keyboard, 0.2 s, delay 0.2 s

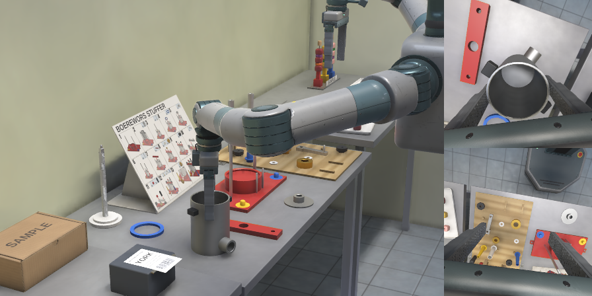R 370 498 2359, 0 100 0, -43 0 -90, 128. L -36 772 1782, 0 100 0, -1 0 -100, 104. Camera 884, 0 32 95, 100 0 0

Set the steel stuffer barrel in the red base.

L> r36 q1 x10
